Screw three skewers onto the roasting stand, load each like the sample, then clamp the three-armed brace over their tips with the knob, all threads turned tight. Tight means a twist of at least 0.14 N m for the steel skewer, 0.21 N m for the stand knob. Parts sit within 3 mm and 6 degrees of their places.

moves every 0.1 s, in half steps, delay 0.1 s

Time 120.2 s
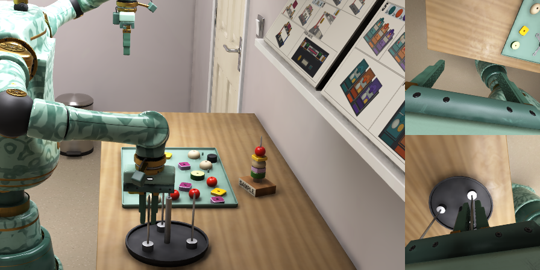C520 R479672580499600500401499487012e414601553 L443619783500600500513500401110e391591824

R500498500500400500500
R500498500500400500500
R500500500500398498500
R498500500500398498500
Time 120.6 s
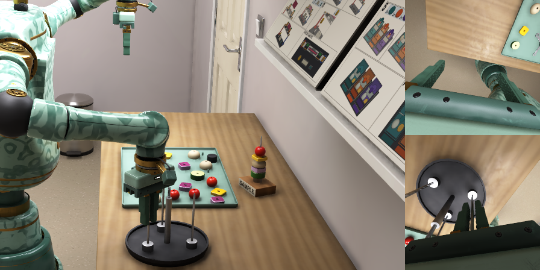C520 R479671580499600500438500421012e414601553 L443619783500600500513500401110e391591824

R498500500500398500500
R498498500500398500500
R500498500500398500500
R500500500500398498500
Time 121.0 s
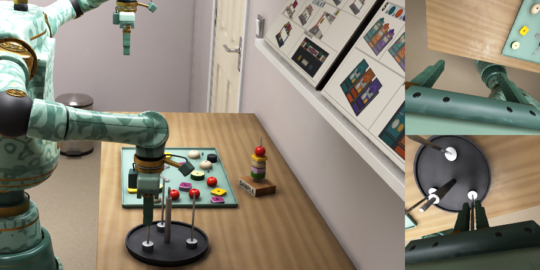C520 R479672580500600500512500401012e413601553 L443619783500600500513500401110e391591824

R500500500500398498500
R500498500500398500500
R500498500500398500500e502494498
R498500500500398500500
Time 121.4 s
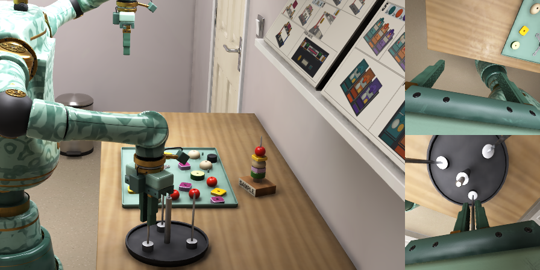C520 R479672580500600500579500438012e413602553 L443619783500600500513500401110e391591824

R498498500500400500500
R498500500500398500500
R500500500500398500500
R500500500500398500500
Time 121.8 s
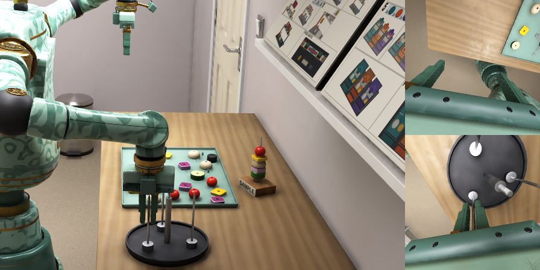C520 R479672580500600500598500522012e414601553 L443619783500600500513500401110e391591824

R500498500500400498500
R500498500500398498500
R498500498500404500500
R498500498500440500500
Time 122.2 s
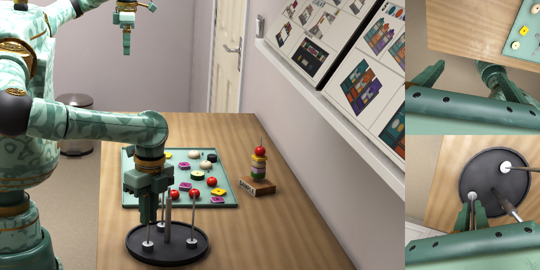C520 R479671580500600500562500579012e413601553 L443619783500600500513500401110e391591824

R500498500500484500488
R500498500500538500500
R500500500500582500500
R500500500500600500500
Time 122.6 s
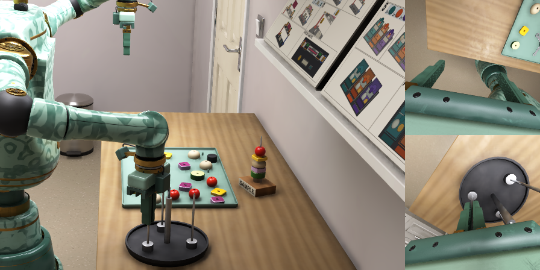C520 R479672580500600500551500586004e413601553 L443619783500600500514500401110e391591824

R500500500500604500500
R500500498502602500500
R498500498502602500500
R498500498502602500500e500494498
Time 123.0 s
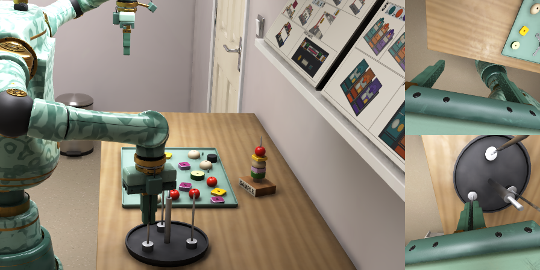C520 R479672580500600500596500527004e414601553 L443619783500600500513500401110e391591824

R498500498502604500500
R498500498500604500500
R498500498500604500500
R496500498502600500500
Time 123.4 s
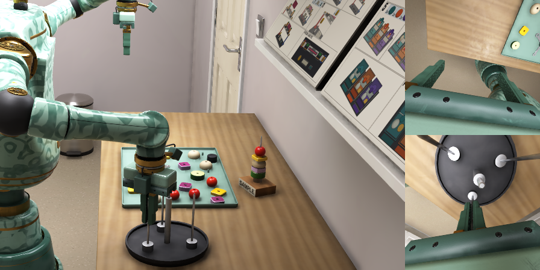C520 R479672580500600500586500450004e414601554 L443619783500600500514500401110e391590824

R496500498502602500500
R496500500500602500500
R496500500500602500500
R496500500502602502500
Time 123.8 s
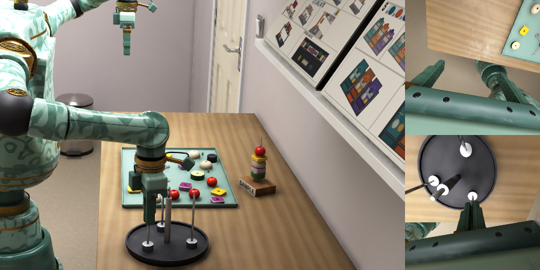C520 R479672580500600500526500403004e414601553 L443619783500600500513500401110e391590824

R496500500502602502500
R494500500502602502500
R494500500502602502500
R496500502502602502500
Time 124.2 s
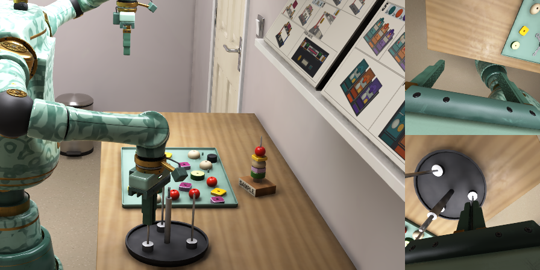C520 R479672579500600500450500413004e414601553 L443619783500600500513500401110e391590824

R496500502502602502500
R496500502502604500500
R496500502502602500500
R496500502502602500500e502496498
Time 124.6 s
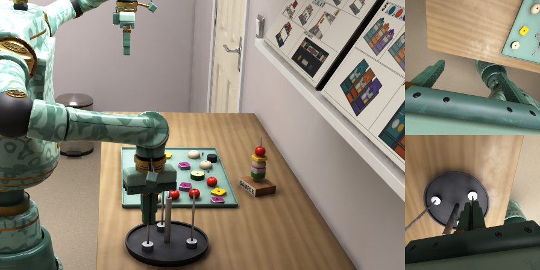C520 R479672579500600499403500475004e413602553 L443619783500600500513500401110e391590824

R498500502502602500500
R498500504502602500500
R498500502502602500500
R498500502502602500500
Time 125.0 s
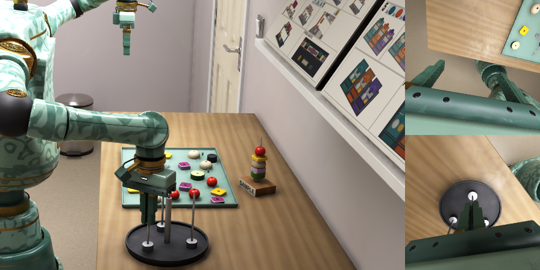C520 R479672579500600499414500551004e414601553 L443619783500600500513500401110e391590824

R498500502502596500500
R500500502502560500500
hold
hold
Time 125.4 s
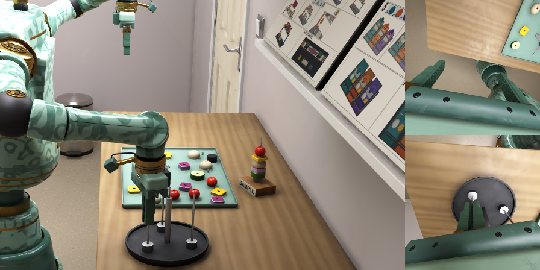C520 R479672579499600500463500593004e414602553 L443619783500600500513500401110e391590824

hold
R500500502502456500514
R500500502502414500508
R500500500500398498500
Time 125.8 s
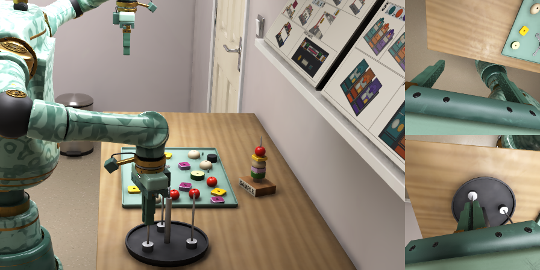C520 R479672579499600500451500587013e414602553 L443619783500600500513500401110e391590824

R500498500500398498500
R498498500500398500500
R500498500500400500500
R500498500500398498500
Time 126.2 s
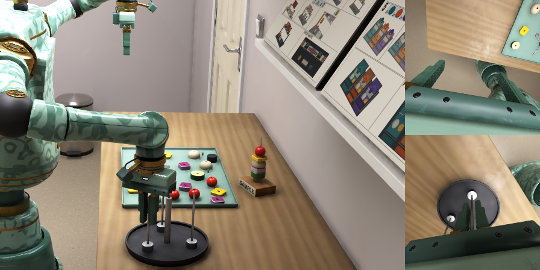C520 R479672580499600500404500527012e414602553 L443619783500600500513500401110e391590824

R500500500500398498500
R498500500500398500500
R500500500500398500500
R500500500500400500500
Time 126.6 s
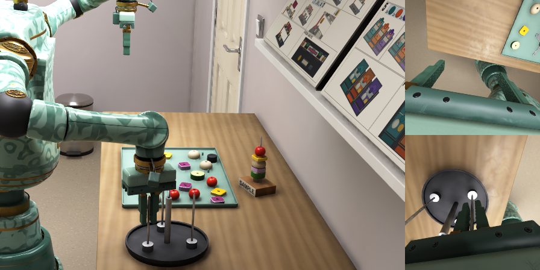C520 R479672580500600500413500451012e413602553 L443619783500600500513500401110e391590824

R498498500500400500500
R498498500500398498500
R500500498500398498500
R500500498500400500500
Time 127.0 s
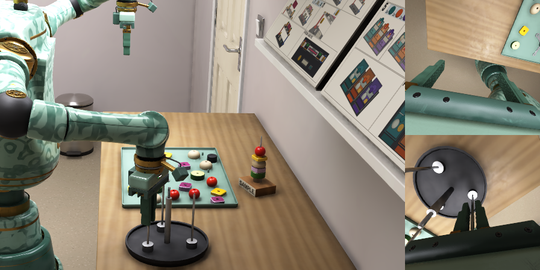C520 R479672580500600500482500402012e413602553 L443619783500600500513500401110e391590824

R500500500500398500500
R500498502500398500500
R498498500500400498500
R498498500500400498500
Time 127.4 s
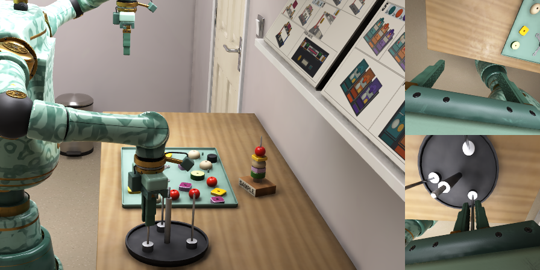C520 R479672580500600500557500418012e413602553 L443619783500600500513500401110e391590824

R500500500500398500500
R500500500500398500500
R500498500500398500500
R500498500500398500500e504492498
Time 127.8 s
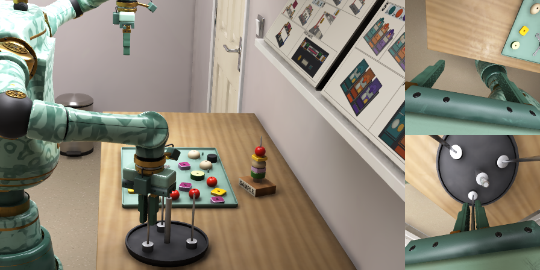C520 R479672580500600500598500481012e413602553 L443619783500600500513500401110e391590824

R500500500500398500500
R500498500500398498500
R498500500500398500500
R498500500500398500500
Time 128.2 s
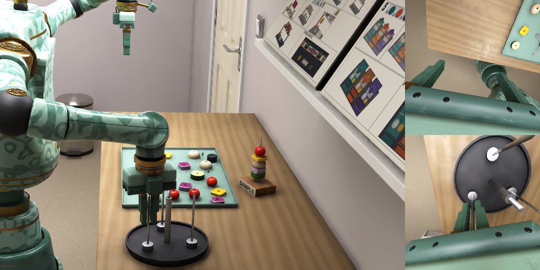C520 R479672580500600500588500548012e413601553 L443619783500600500513500401110e391590824

R500500500500406500500
R500498500500440500500
R498498500500482500487
R498500500500538500500
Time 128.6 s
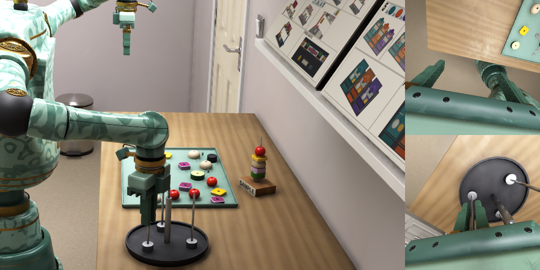C520 R479672580500600500541500591012e414601553 L443619783500600500513500401110e391590824

R500500500500582500500
R500500500500600500500
R498500500500604500500
R498500500502602500500
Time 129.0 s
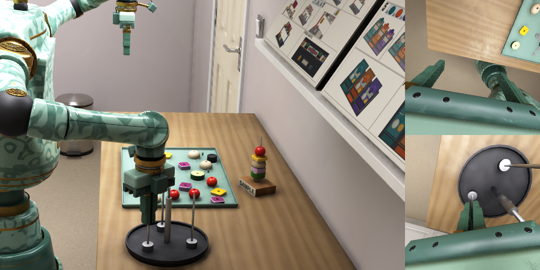C520 R479672580500600500579500561004e414601553 L443619783500600500513500401110e391590824

R498500500502602500500
R498500500500602500500
R498500500502602500500
R498500500502602500500
